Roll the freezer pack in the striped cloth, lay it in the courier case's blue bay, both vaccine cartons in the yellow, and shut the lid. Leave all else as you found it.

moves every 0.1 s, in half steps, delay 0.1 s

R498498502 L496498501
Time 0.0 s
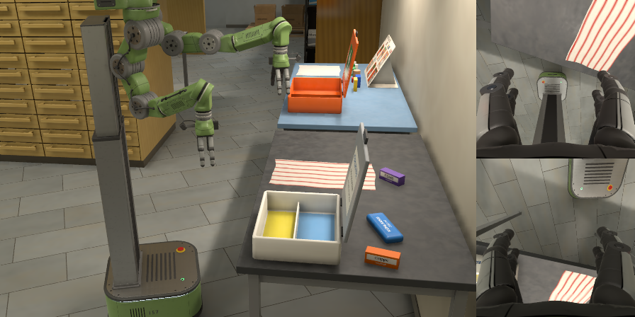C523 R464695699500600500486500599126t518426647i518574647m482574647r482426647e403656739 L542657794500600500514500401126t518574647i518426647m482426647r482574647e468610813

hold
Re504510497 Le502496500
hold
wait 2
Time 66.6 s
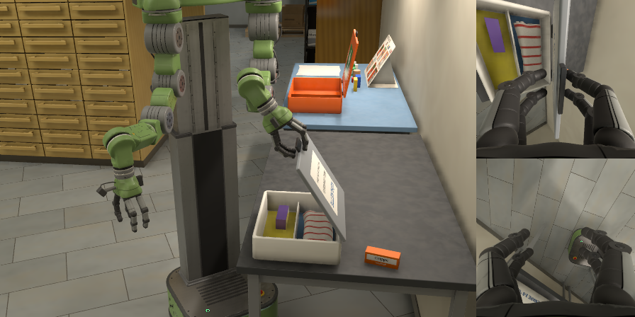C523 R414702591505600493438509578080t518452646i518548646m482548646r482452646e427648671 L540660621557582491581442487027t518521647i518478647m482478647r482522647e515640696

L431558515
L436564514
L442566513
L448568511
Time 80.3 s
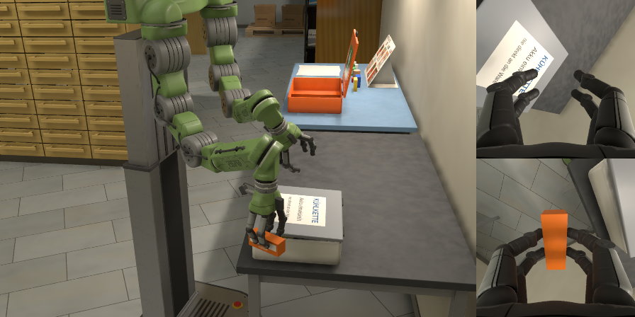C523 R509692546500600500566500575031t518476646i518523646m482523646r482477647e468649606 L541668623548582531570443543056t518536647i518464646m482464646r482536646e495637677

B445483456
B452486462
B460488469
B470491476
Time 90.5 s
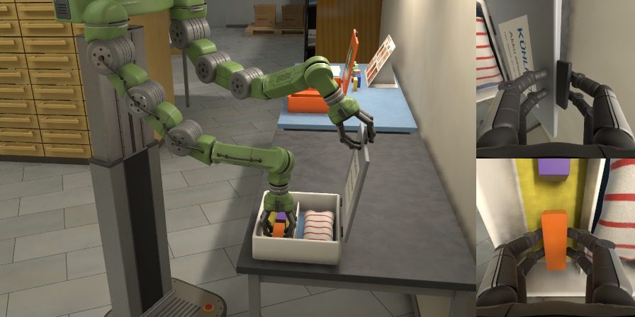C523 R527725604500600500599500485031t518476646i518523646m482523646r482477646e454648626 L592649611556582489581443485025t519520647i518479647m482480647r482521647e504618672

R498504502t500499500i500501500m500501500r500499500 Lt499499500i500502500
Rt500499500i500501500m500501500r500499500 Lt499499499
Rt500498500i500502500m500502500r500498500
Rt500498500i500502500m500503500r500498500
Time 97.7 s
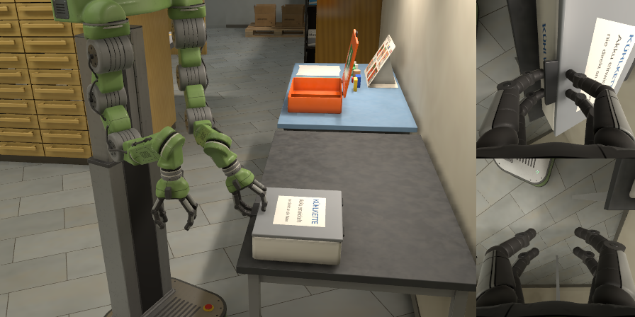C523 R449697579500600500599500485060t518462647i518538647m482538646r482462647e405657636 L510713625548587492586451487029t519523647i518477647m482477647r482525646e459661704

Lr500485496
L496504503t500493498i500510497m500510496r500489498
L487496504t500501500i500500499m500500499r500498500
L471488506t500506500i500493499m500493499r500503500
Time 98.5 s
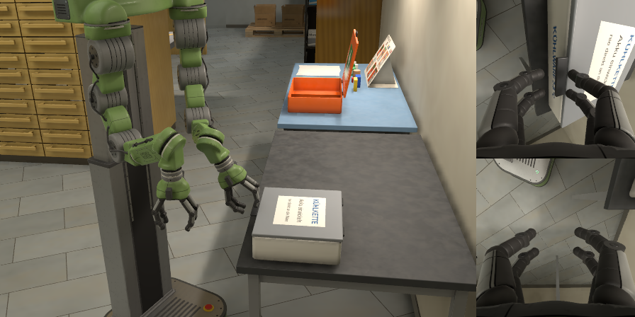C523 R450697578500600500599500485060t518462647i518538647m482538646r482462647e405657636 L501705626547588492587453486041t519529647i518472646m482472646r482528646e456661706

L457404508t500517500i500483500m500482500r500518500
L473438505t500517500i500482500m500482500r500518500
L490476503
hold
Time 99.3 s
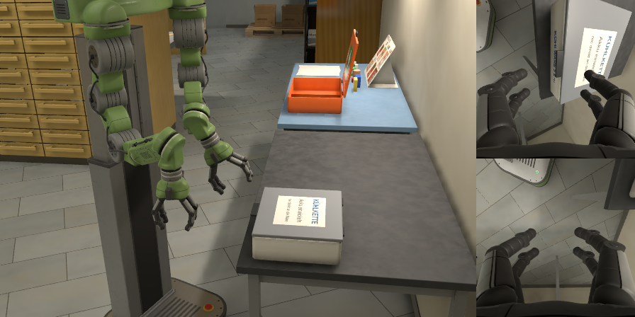C523 R450697578500600500599500485060t518462647i518538647m482538646r482462647e405657636 L493689628546588493587453486089t519553647i518448646m482447646r482553646e455658705

hold
hold
hold
hold
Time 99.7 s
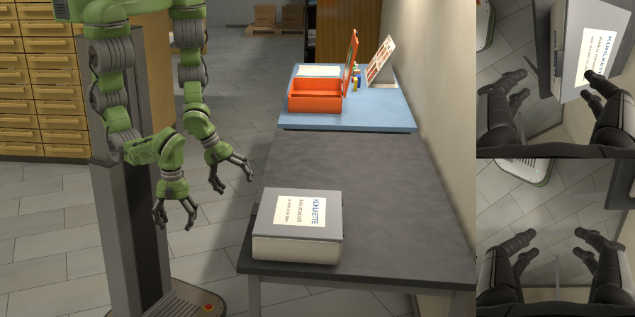C523 R450697578500600500599500485060t518462647i518538647m482538646r482462647e405657636 L493689628546588493587453486089t519553647i518447646m482447646r482553646e455658705

hold
hold
hold
hold
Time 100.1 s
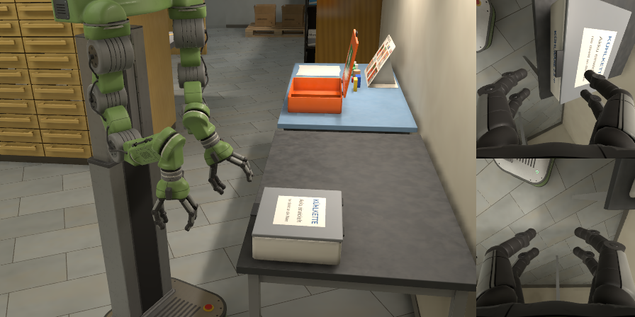C523 R450697578500600500599500485060t518462647i518538647m482538646r482462647e405657636 L493689628546588493587453486089t519553647i518447646m482447646r482553646e455658705

done
